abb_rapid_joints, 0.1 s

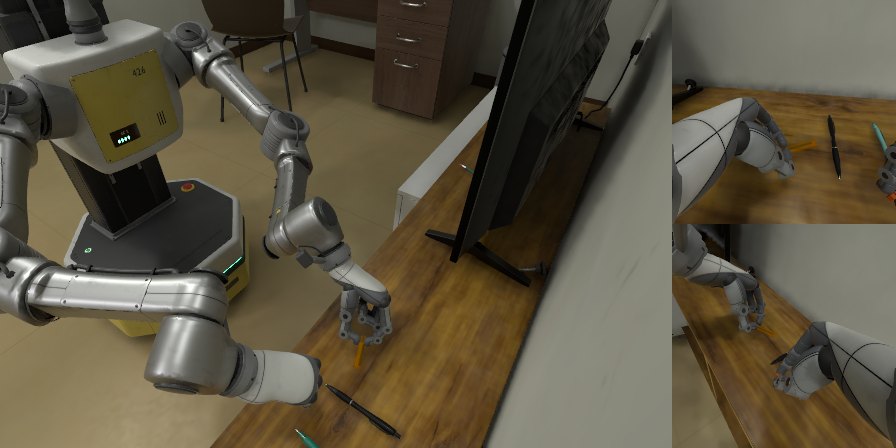R joints 67 47 -52 63 92 -58 -3, 822 -248 55, -11 23 -97, 86 50 2, 0, tips 17 40 134, 18 58 136, 7 48 67, -11 46 60. L joints 72 7 -61 52 27 -57 104, 859 -119 37, 23 -49 -84, -90 -44 1, 0, tips 18 -41 123, 19 -63 124, 7 -49 68, -11 -47 61. Torso joints 274. Camera 1042 -461 674, -42 61 -67, 82 57 0
T_ROB_R: MoveAbsJ [67.4,46.5,-52.0,63.5,92.3,-58.1,-2.8], vmax, fine, tool0;
T_ROB_R: g_MoveTo 0.0;
T_ROB_R: Set_thumb [16.8,39.8,134.2];
T_ROB_R: Set_index [18.0,57.9,135.8];
T_ROB_R: Set_middle [6.9,48.4,67.5];
T_ROB_R: Set_ring [-10.9,46.4,59.9];
T_ROB_L: MoveAbsJ [72.4,6.6,-60.6,51.8,27.4,-57.5,104.0], vmax, fine, tool0;
T_ROB_L: g_MoveTo 0.0;
T_ROB_L: Set_thumb [18.0,-40.9,122.7];
T_ROB_L: Set_index [18.8,-62.5,123.9];
T_ROB_L: Set_middle [6.7,-48.6,67.6];
T_ROB_L: Set_ring [-11.0,-46.6,60.6];
Set_torso [274.0];

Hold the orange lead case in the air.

T_ROB_R: MoveAbsJ [66.1,44.9,-52.1,61.3,91.9,-57.3,-4.5], vmax, fine, tool0;
T_ROB_R: Set_thumb [17.8,51.8,129.3];
T_ROB_R: Set_index [20.0,45.1,130.9];
T_ROB_R: Set_middle [6.9,48.4,67.4];
T_ROB_R: Set_ring [-10.9,45.6,60.5];
T_ROB_L: MoveAbsJ [71.1,5.4,-61.5,49.5,25.3,-55.2,104.8], vmax, fine, tool0;
T_ROB_L: g_MoveTo 0.6;
T_ROB_L: Set_thumb [15.0,-49.9,118.7];
T_ROB_L: Set_index [20.8,-53.6,118.8];
T_ROB_L: Set_middle [6.7,-48.0,67.9];
T_ROB_L: Set_ring [-11.0,-46.1,60.5];
